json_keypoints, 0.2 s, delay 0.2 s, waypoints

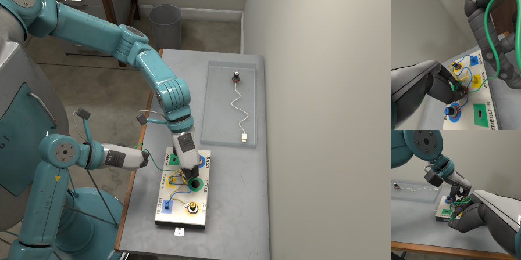R 369 89 108, 8 57 -82, 99 -13 0, 0, tips 15 36 124, 17 54 126, 6 45 63. L 488 91 61, 0 0 -100, -62 79 0, 3, tips 15 -33 124, 16 -58 126, 7 -44 71. Base. Camera 605 -290 839, -13 55 -83, 97 23 0
{"right": {"points": [360.0, 20.8, 205.9, 359.6, 90.6, 107.8, 379.4, 88.0, 107.9], "thumb": [15.1, 36.0, 123.9], "index": [16.5, 54.5, 125.6], "middle": [6.4, 44.7, 63.1]}, "left": {"points": [488.8, 90.5, 181.4, 481.1, 99.7, 61.4, 495.4, 81.5, 61.4], "thumb": [14.9, -32.8, 124.1], "index": [16.4, -58.0, 125.6], "middle": [6.6, -43.9, 71.2]}, "base": [0.0, 0.0, 0.000]}

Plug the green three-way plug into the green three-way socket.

{"right": {"points": [359.8, 21.2, 205.6, 359.3, 91.0, 107.5, 379.2, 88.3, 107.6], "thumb": [16.7, 49.6, 118.8], "index": [18.7, 41.2, 120.0], "middle": [6.4, 44.7, 63.0]}, "left": {"points": [487.7, 91.3, 183.4, 482.2, 98.5, 63.3, 494.5, 82.8, 63.5], "thumb": [17.0, -47.5, 119.5], "index": [18.6, -43.8, 120.9], "middle": [6.7, -44.0, 67.3]}, "base": [0.2, 0.0, 0.000]}
